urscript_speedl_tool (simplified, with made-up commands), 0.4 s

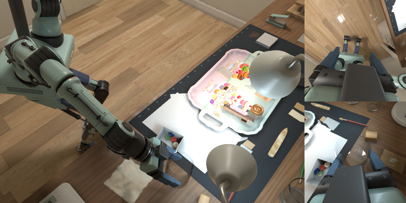R 70 731 318, 71 69 -13, -12 -6 -99, 78. L -128 432 916, 0 100 0, 2 0 -100, 94. Camera 798, 0 78 63, 100 0 0

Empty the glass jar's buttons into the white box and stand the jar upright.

right: speedl(in_tool([-0.028, 0.001, 0.025, 0.05, 0.08, 0.06]), a=5)
right: rq_move(70)
left: speedl(in_tool([0.000, 0.000, 0.000, 0.00, 0.00, 0.00]), a=5)
left: rq_move(0)
